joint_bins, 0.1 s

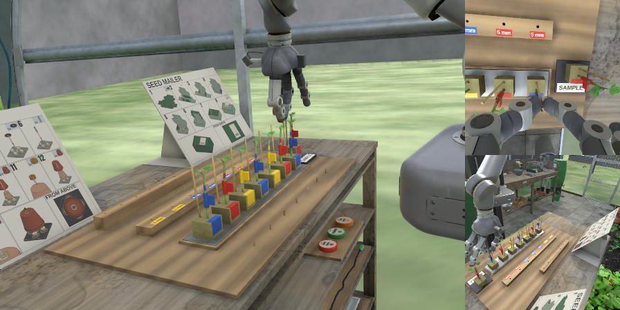R joints -4 41 -45 89 13 65 14, 618 -300 171, 8 -11 -99, 17 -98 12, 0, tips 0 -13 176, 30 105 170, 0 10 178, -30 105 171. Torso joints 813. Camera -17 679 381, 62 -74 -26, -78 -62 -8

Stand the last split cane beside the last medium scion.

128 129 128 129 129 126 129 0 128 128 128 128 128 128 128 128 128 128 128 128 128
